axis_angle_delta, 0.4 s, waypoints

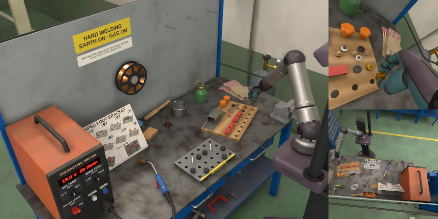R 579 -304 100, 4 -2 -100, 91 -42 4, 15, tips 15 32 123, 23 62 125, 6 63 125, -10 43 56, -22 41 51. Base. Camera -437 1335 1332, 63 -54 -57, -67 -74 -5

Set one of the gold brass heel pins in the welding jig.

position: -0.7 17.1 1.8; rotation: 0.00 0.01 1.00 14.3; gripper: 0.0; thumb: 0.1 2.1 -0.8; index: -0.2 -1.2 -0.4; middle: 0.0 -1.1 -0.4; ring: 0.0 0.0 0.0; little: 0.1 -0.1 0.1
base: 0.0 0.0 0.0
